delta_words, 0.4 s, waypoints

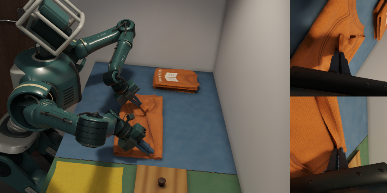R 85 888 1062, 77 64 -6, 64 -77 -4, 4. L 33 874 1391, 60 75 28, 68 -66 32, 4. Base. Camera 1708, 4 51 86, 100 -8 0

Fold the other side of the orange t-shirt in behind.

R left 4 up 2 open 15 L left 4 up 2 tipright 1 open 15
